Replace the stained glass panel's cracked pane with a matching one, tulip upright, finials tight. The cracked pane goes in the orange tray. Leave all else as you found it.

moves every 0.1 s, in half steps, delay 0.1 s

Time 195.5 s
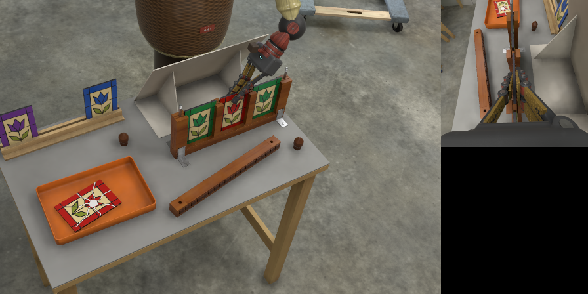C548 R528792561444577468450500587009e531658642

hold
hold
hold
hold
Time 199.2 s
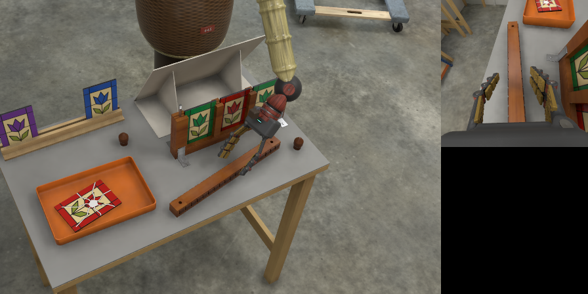C548 R526823515447572455435500576076e532698618

R487538495498500501460
R495518498
R499504503499500498500
R499496503499498498460
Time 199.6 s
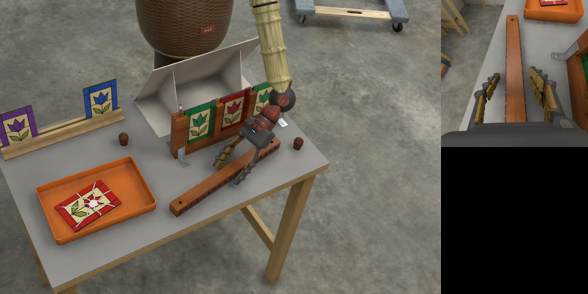C548 R525827515448572454435500576062e532703616

R499496503500500500460
R497498503500500500460
R500496500500500500460
R498498501500500500460
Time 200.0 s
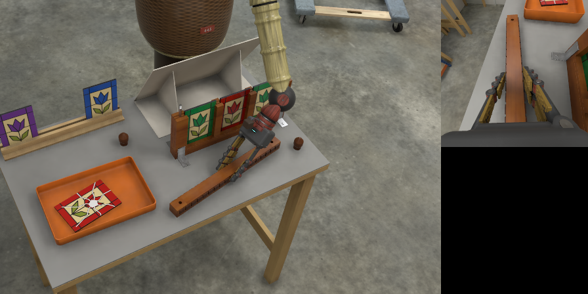C548 R525827515447572454434500576042e532703616

R498498501500500500490
R498498501500500500490
R499498503500500500490
hold
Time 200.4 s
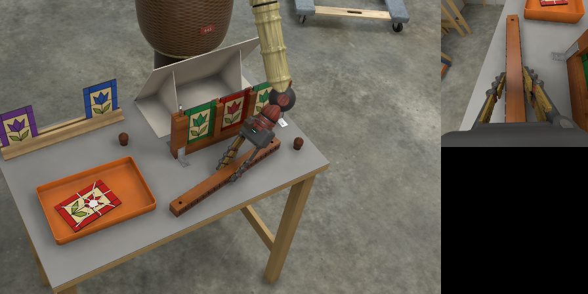C548 R525827515447572454435500576041e532703616

hold
R496478502
R497456503
R499430503
R500416511
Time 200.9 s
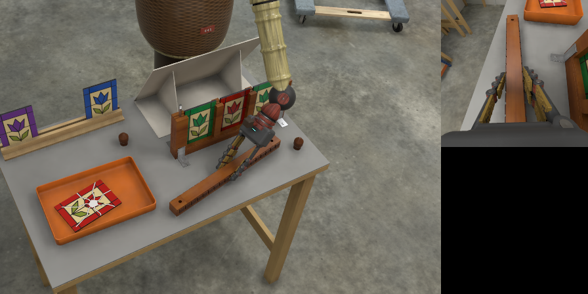C548 R525821515448572454434500575041e531697618

R501408522500504500500
R499404533500506500500
R501404546500508500500
R503404556500508500500
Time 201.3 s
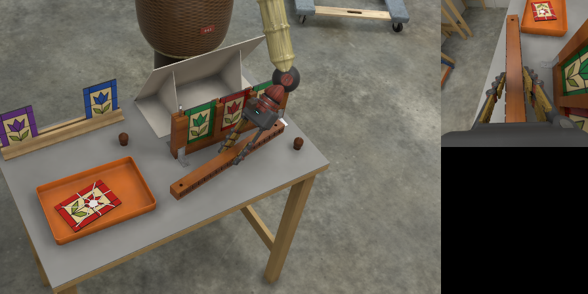C548 R525803521447572455436501577041e530680623

R503402560501508502500
R503402560503510501500
R503404560503510501500
R502404558501510502500
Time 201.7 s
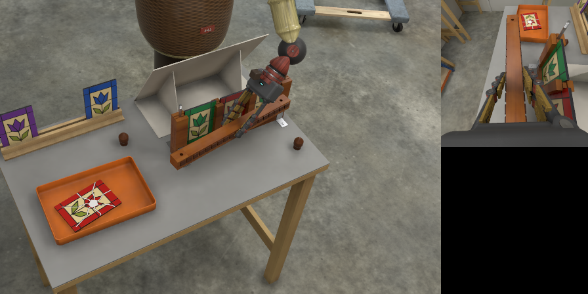C548 R526786532445572458440501580041e529663633

R503404560501510502500
R501406561500510500500
R502418569500510500500
R502440578501510502500
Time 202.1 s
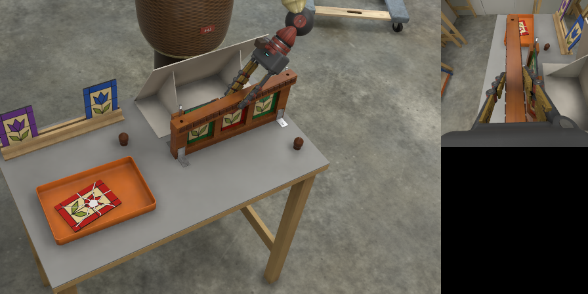C548 R527768544443572461445501584041e527649644

R503472580501508502500
R503500571503506501500
R502522549503504501500
R500530524
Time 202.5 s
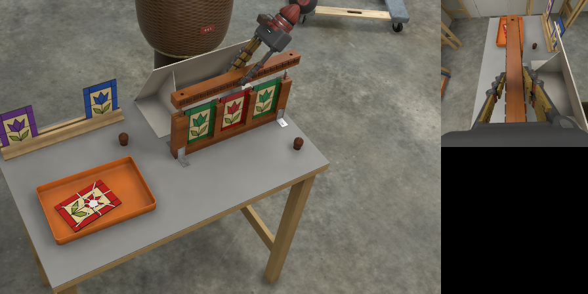C548 R528764559440572465449500586041e528645651

R497522508500502500500
hold
hold
hold
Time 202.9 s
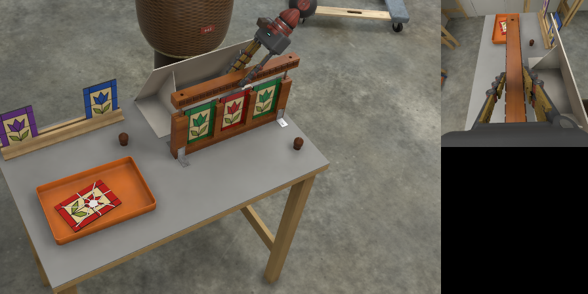C548 R528768560440572465450500587041e528646650

hold
hold
R497504503
R495512504
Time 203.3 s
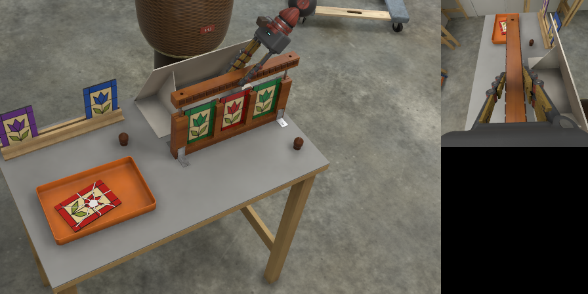C548 R528768561440572465450500587041e529646650

R495520504
R497520503
R497512503
hold
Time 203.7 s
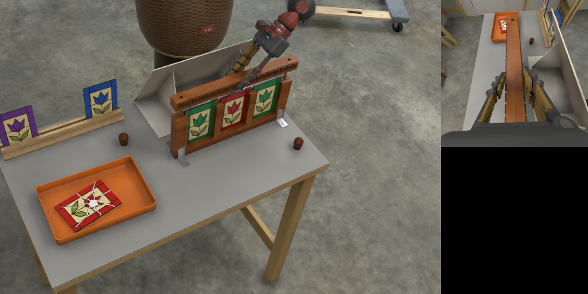C548 R528773561440572465450500587041e530649649

hold
hold
hold
hold
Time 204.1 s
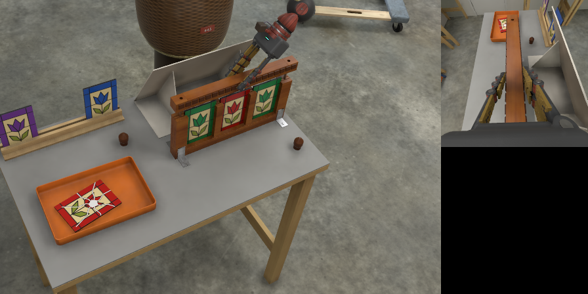C548 R528773561440572465450500587041e530648649

R498510501
R498526501
R496536502
R498538501
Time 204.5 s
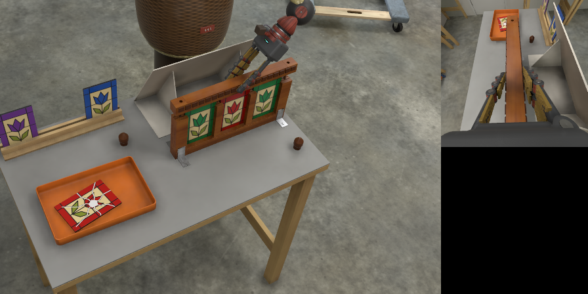C548 R528778561440572466450500587041e531651647

R498532501
R499522503
R497512503
hold
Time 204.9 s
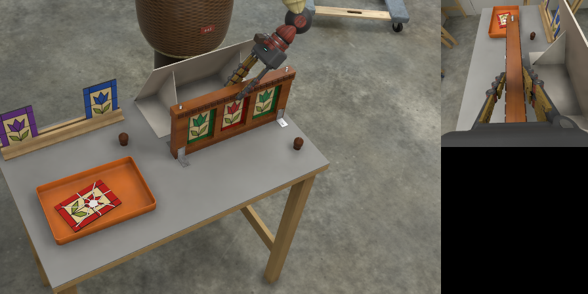C548 R528783561439571465450500587041e532655645

hold
R497504503502500499525
Re491524509
hold
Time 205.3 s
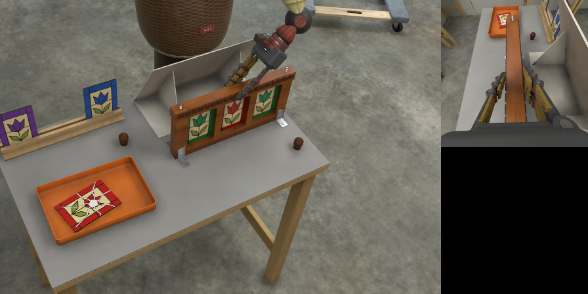C548 R528783561439571465450500587041e532656645

hold
hold
hold
hold
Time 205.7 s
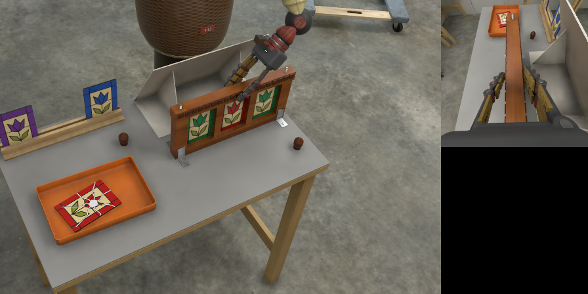C548 R529784561440572465450500587057e532656645

R495496502
Re497514503
hold
hold
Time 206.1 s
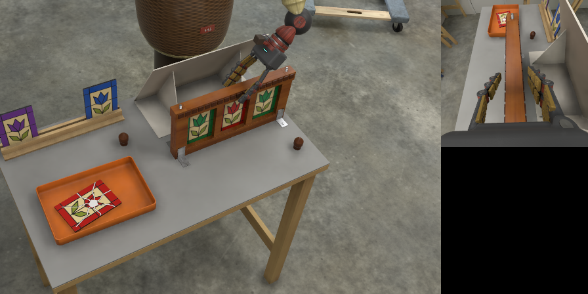C548 R528784561440572466450500587066e531657646

hold
hold
R504480505
R511462510
R519446513
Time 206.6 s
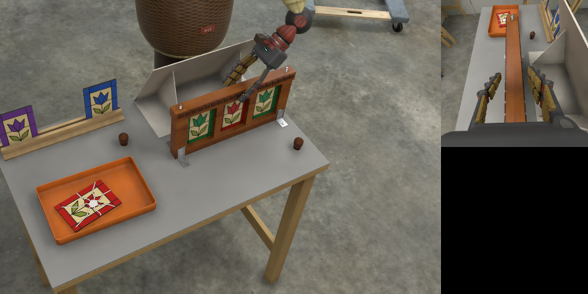C548 R530779562440572465450500587066e531655648

R521440517
R525432513501500497500
R532432508503498497490
R549442496508496494500
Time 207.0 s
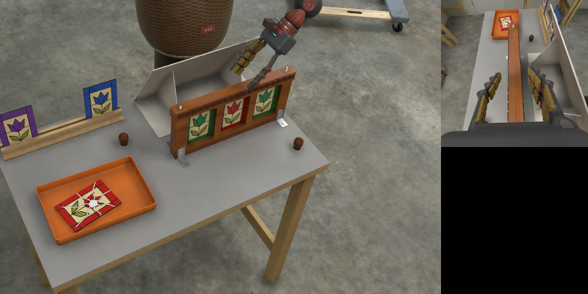C548 R535768564441573465450500586066e531647653

R568460485515492489500
R586482472519490483500
R591502468521488479500
R585524469523486479500
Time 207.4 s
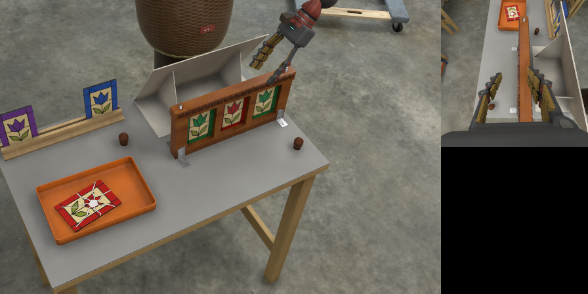C548 R554764559452583473443494582056e534648650

R573544472522484477500
R560566478520484476500
R551580482520484476500
R546590486520482476500
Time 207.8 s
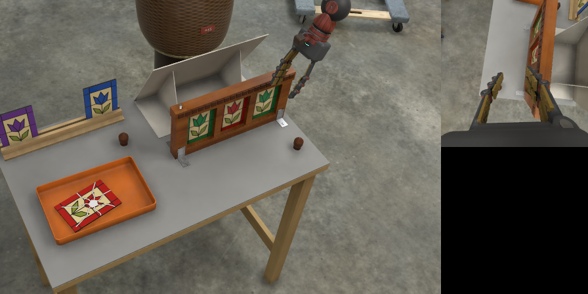C548 R566776555466592481435491575056e538656642

R545594484517482475500
R545596482516482473500
R544598485516484473500
R542596486516484473500
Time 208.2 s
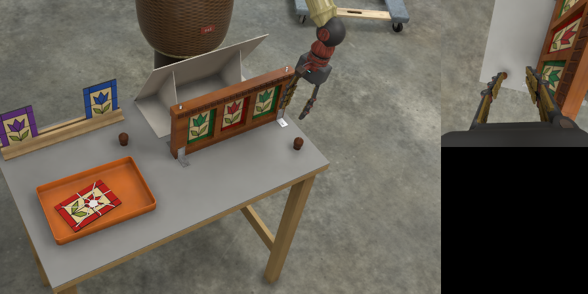C548 R577799551486599493424494565056e540669632

R540592486515484474500
R532576488510486478500
R522554490507488482500
R511528495
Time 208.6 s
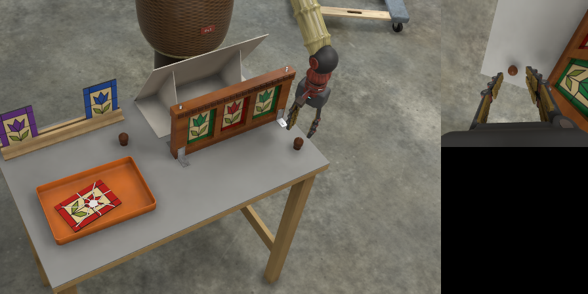C548 R584812549498600500418499558056e541682625

hold
hold
hold
hold
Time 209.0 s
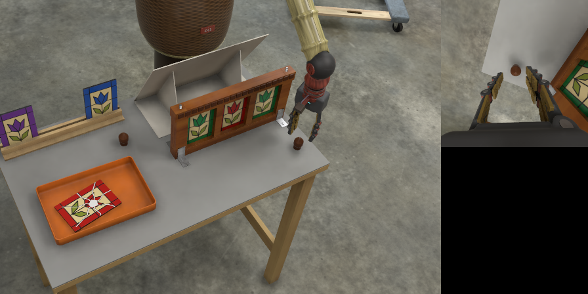C548 R584814549500600500418500557056e541683624

hold
R495520502
R494542505
R493558508
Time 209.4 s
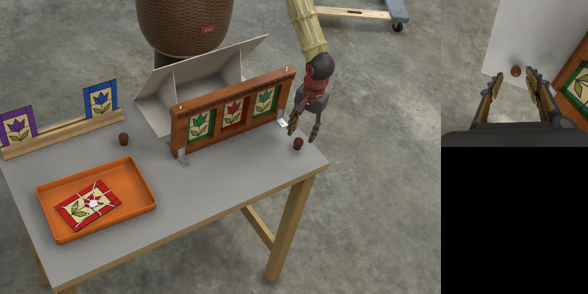C548 R584820549500600500418500557056e541686623

R495554504500500500460
R495542502500500500460
R496528502499500498460
R496510502
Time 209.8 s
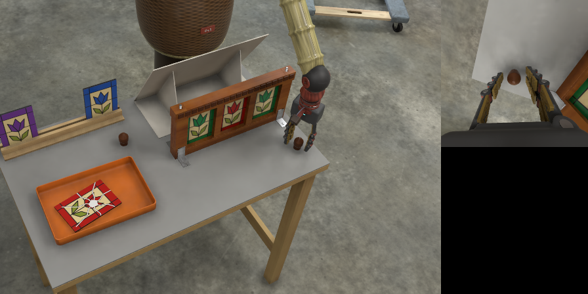C548 R584829549500600500418500557053e542693622

hold
R496494502500500500460
R496496502500500500460
R498498501500500500466
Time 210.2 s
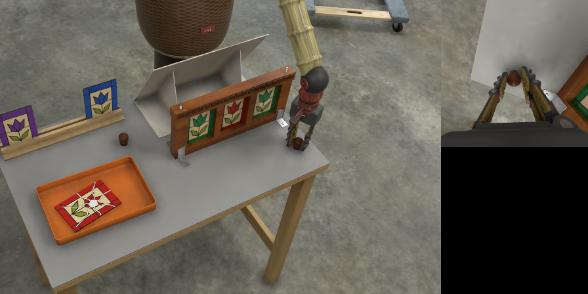C548 R583829549500600500418500557030e542693622

hold
hold
R496484502
R497464503
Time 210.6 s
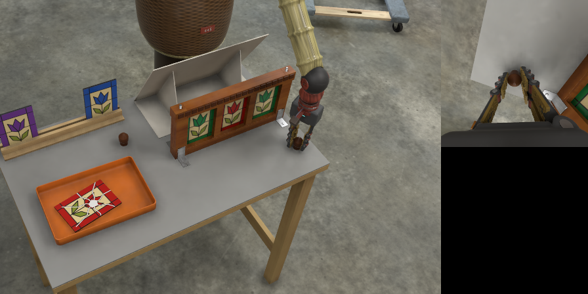C548 R583828549500600500418500557029e542693622

R496430506500496500500
R492406512500490500500
R489388520500478500500
R485386531500466500500
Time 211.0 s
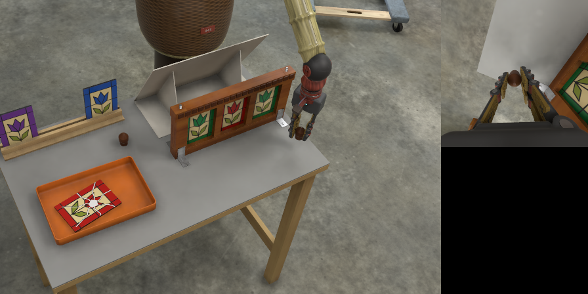C548 R582812551501600499414501551029e540679626

R481386537501460502500
R480386539501456502500
R482386539501456502500
R481386541501456502500
